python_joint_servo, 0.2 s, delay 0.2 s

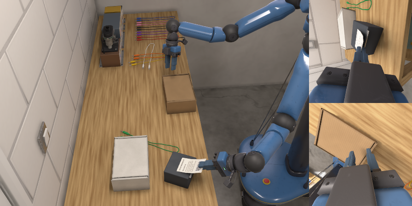R joints -11 55 53 17 -102 -36, 710 -25 1021, 4 30 -95, 79 -59 -16, 34. L joints 60 24 83 57 -86 -158, 516 593 972, 84 -22 -50, -48 13 -87, 0. Torso joints 679. Base. Camera 550 1419 2056, 13 -73 -67, -99 -14 -5
right.servo_j([-0.196, 0.965, 0.933, 0.301, -1.783, -0.628])
right.gripper.move(0.034)
left.servo_j([1.044, 0.414, 1.455, 0.992, -1.498, -2.749])
left.gripper.move(0.000)
torso.move(0.679)
base.move(0.000, 0.000, 0.000)

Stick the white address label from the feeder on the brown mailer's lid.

right.servo_j([-0.196, 0.966, 0.929, 0.301, -1.781, -0.629])
left.servo_j([1.136, 0.431, 1.618, 1.029, -1.670, -2.643])
left.gripper.move(0.003)
